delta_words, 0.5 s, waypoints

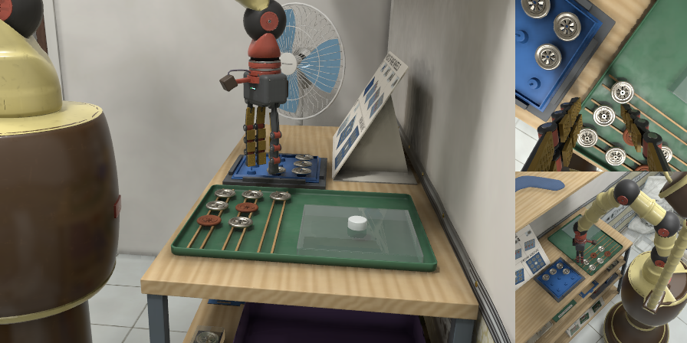R 16 305 1056, 1 100 0, 51 0 -86, 58. Camera 388, 0 30 95, 100 0 0

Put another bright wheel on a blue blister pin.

R left 44 down 19 near 166 tipnear 1 cw 8
